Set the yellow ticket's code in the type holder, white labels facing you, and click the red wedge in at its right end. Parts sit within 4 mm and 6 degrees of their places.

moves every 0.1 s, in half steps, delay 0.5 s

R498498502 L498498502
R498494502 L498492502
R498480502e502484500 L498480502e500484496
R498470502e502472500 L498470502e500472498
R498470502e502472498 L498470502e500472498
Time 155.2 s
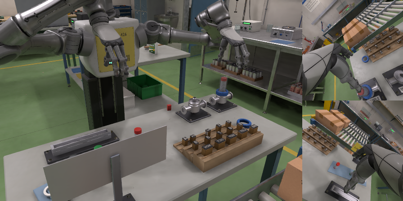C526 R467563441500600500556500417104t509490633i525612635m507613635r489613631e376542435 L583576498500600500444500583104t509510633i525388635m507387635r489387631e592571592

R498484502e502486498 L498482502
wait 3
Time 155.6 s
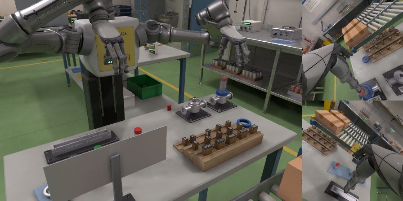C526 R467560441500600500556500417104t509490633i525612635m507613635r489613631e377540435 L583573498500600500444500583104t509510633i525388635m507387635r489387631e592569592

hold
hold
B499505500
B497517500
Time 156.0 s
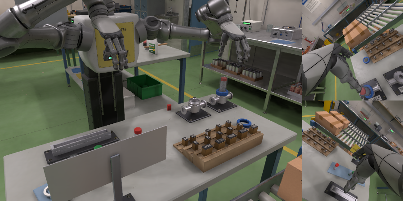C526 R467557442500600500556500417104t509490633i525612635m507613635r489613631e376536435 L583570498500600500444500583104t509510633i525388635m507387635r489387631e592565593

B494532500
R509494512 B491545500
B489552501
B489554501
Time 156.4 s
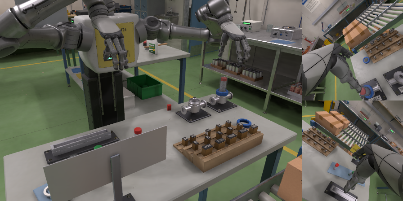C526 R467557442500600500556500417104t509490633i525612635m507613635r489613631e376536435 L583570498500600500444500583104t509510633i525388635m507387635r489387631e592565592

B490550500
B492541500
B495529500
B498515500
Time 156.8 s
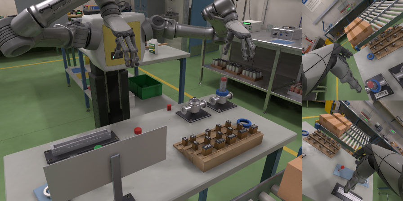C526 R478557452500600500556500417104t509490633i525612635m507613635r489613631e386536444 L594570509500600500444500583104t509510633i525388635m507387635r489387631e601565602

hold
hold
hold
hold
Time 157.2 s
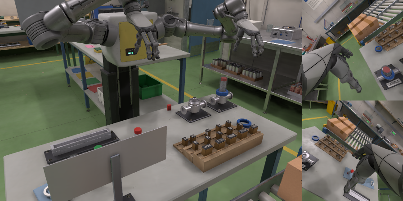C526 R494557468499600500556500417104t509490633i525612635m507613635r489613631e401536460 L610571525500600500444500583104t509510633i525388635m507387635r489387631e617565617

hold
hold
hold
hold
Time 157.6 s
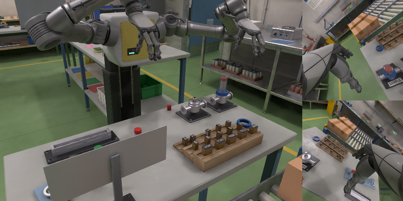C526 R495557468500600500556500417104t509490633i525612635m507613635r489613631e404536462 L610570525500600500444500583104t509510633i525388635m507387635r489387631e620565620

hold
Ri498500500m499490500r500496501
Ri495500500m498463491r499475498
Ri493500500m499441467r499439478
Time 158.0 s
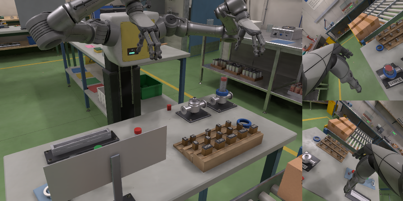C526 R495557469500600500556500417104t509490633i525612635m507613635r489613631e404536462 L611570526500600500444500583104t509510633i525388635m507387635r489387631e620565620

Ri494500499m501449450r500437450
Rm501472459r502460445
Rr502489462
Rm501498493r501501487
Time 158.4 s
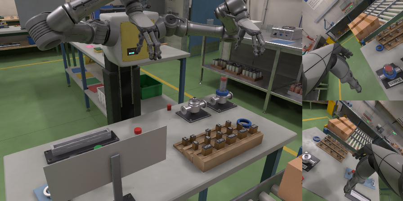C526 R495557469500600500556500417104t509490633i525612635m506611635r489613632e404536462 L611570525500600500444500583104t509510633i525388635m507387635r489387631e619565620

Rm501500495r500500495
hold
R500500506502500498500m500500498
R509504512508502496500
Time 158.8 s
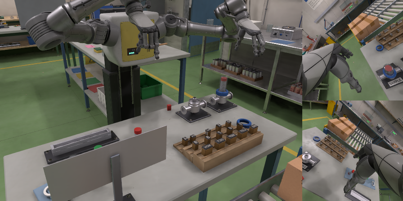C526 R495557469500600500556500417072t509490633i517608636m506548586r489543580e404536462 L611570525500600500444500583104t509510633i525388635m507387635r489387631e620565620

R517508517516504493500e508508496
R525510525526506491500e512508495
R532512534533510486500e516512495
R538512542541514484500e516518493
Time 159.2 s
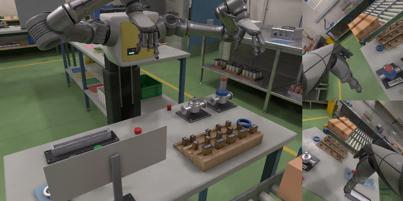C526 R495557469500600500556500417071t509490633i517608636m507547581r489543572e404536462 L611570525500600500444500583104t509510633i525388635m507387635r489387631e620565620

R545512550551518483500e522520493
R553508555559522483500e526522493
R559502559569528484500e530526492
R563492559577536486500e530530492
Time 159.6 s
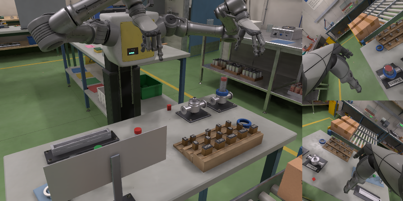C526 R499559473505599512554507416071t509490633i517608636m507547580r489543571e406537461 L611570525500600500444500583104t509510633i525388635m507387635r489387631e620565620

R569484555586542490500e536530494
R574476546596548497500e536532494
R578470532602552505500e538538496 Le500502498
R583466516611558512500e540544496
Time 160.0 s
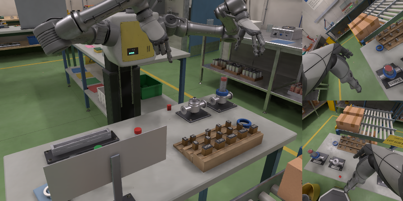C526 R510561485520587545544533417071t509490633i517608636m507547580r489543571e411541460 L611570525500600500444500583104t509510633i525388635m507387635r489387631e620565620

R590468495617562520500e542544498
R595476475622564530500e546542500
R596488453628564538500e546544502
R603478431634564539500e548546506
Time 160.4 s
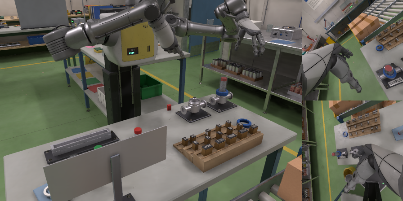C526 R527556498545543578525578442071t509490633i517608636m507547580r489543571e418546459 L611570525500600500444500583104t509510633i525388635m507387635r489387631e619565620

R617426404640566527500e566526507
R624386380645566517500e579508510
R617394362651562516500e587500514
R603428355657556518500e587498518
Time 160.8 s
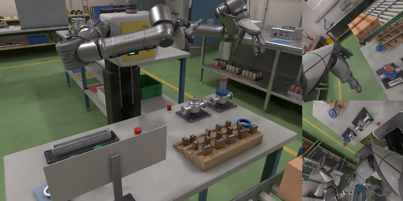C526 R552547495582485555497595531071t509490633i517608636m507547580r489543571e428554458 L611570525500600500444500583104t509510633i525388635m507387635r489387631e620565620

R589470357659552518500e585500522
R578510370659548518500
R569544392657546516500
R560568421653544516500
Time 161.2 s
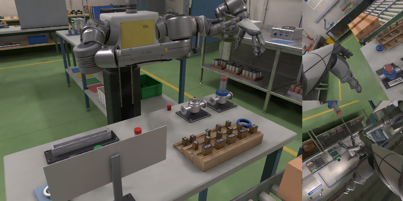C526 R575533473597478496511531594071t509490633i517608636m507547580r489543571e442558459 L611571525500600500444500583104t509510633i525388635m507387635r489387631e620565620

R550588451647542519500
R541600482639542521500e576496542
R524596501611544526500e570488539
R492572496558540539500e547472528
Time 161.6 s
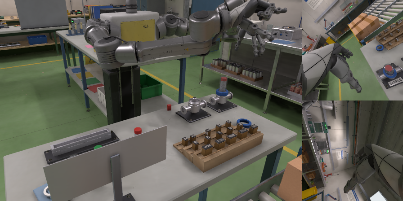C526 R598529438585535461551426544071t509490633i517608636m507547580r489543571e459555464 L611570525500600500444500583104t509510633i525388635m507387635r489387631e620565620

R463546486517530549500e533464522
R449530485501524550500
R445522491500520548500
R446514495502518544500
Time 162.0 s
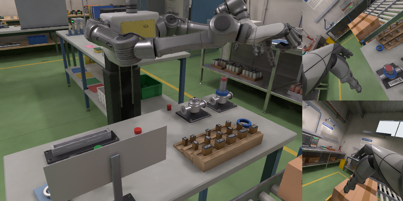C526 R609552430569572500560442444071t509490633i517608636m507547580r489543571e475553471 L611570525500600500444500583104t509510633i525388635m507387635r489387631e620565620

R446508499502516540500
R448504503500514536500
R452500506502510532500
R458498506501508526500
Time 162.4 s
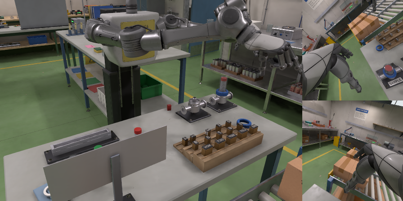C526 R601563428542591500559473424071t509490633i517608636m507547580r489543571e481547475 L611570525500600500444500583104t509510633i525388635m507387635r489387631e620565620

R466494506501506520500
R472496503501506516500
R480496503501504510500
hold
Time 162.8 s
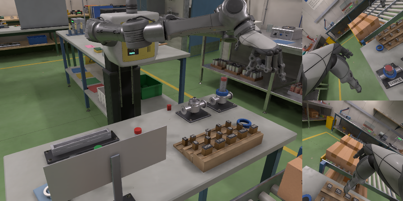C526 R590566427518598499555489417071t509490633i517608636m507547580r489543571e484540477 L611570525500600500444500583104t509510633i525388635m507387635r489387631e620565620

R494496502500500502500
R494498502
hold
hold
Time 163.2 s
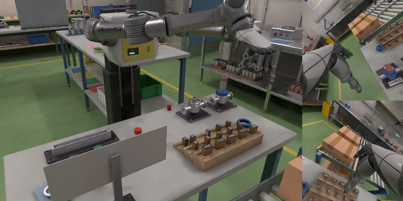C526 R582566428501600500551499414071t509490633i517608636m507547580r489543571e485537479 L611570525500600500444500583104t509510633i525388635m507387635r489387631e620565620

hold
hold
R492496502
R492496504
hold
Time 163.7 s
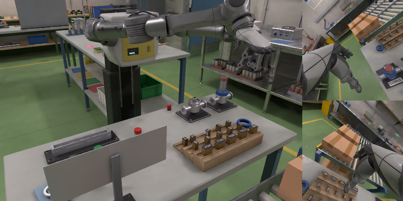C526 R582565428500600500551500414071t509490633i517608636m507547580r489543571e486536479 L611570525500600500444500583104t509510633i525388635m507387635r489387631e620565620

hold
R494510502t500503501i499502500
R494524502t501506501i499499500
R496528500t501509501i499494500
R496528500t502511500i500491500
R496528502t501509500i500490500
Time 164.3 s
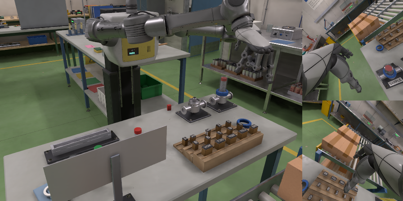C526 R581565428500600500550500414071t509490633i517608636m507547580r489543571e485536479 L611570525500600500444500583104t509510633i525388635m507387635r489387631e620565620

R496526502t501509500i500490500
R496526502t501509500i500490500
R496528502t501510500i500490500
R496528502t501509500i500490500
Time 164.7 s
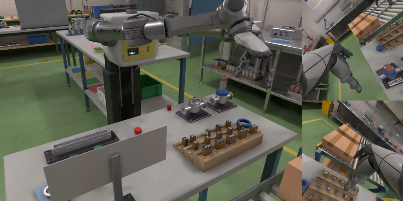C526 R581570428500600500550500414064t510496634i516606636m507547580r489543571e484539477 L611570525500600500444500583104t509510633i525388635m507387635r489387631e620565620

R496528502t501509500i500489500
R494526502t501509500i500489500
R496526502t501508500i500489500
R496526500t501507500i500494500
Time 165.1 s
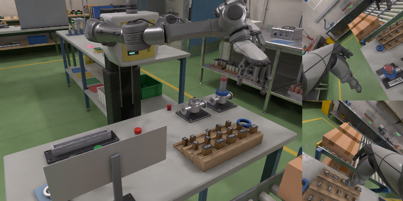C526 R581575428500600500550500414048t511506634i516594636m507547580r489543571e483543476 L611570525500600500444500583104t509510633i525388635m507387635r489387631e620565620

R496528500t501508500i500495500
R496526502t500503499i501492498
R496526502t501519495i503477493m500500497r500500498
R496528502t500501500i500499500m499500500r501500500
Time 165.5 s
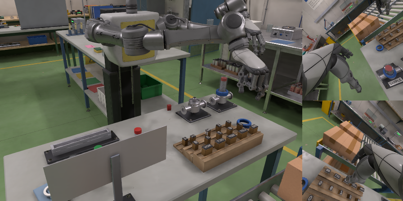C526 R581582429500600500550500414029t513518634i516580636m507547580r489543571e482547475 L611570525500600500444500583104t509510633i525388635m507387635r489387631e620565620

R496528500t500502500i500501501m500500501
R496526500t499494502i498513503r500500501
R494526500i499506501
R494526502
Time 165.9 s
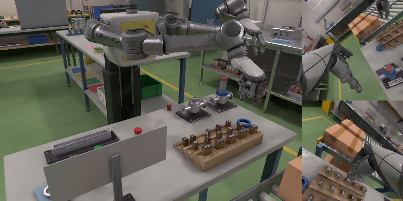C526 R581589429500600500551500414016t515527634i517571636m507547580r489543571e482551475 L611570525500600500444500583104t509510633i525388635m507387635r489387631e620565620

R496526502
R496528502
R496528502
R498526502
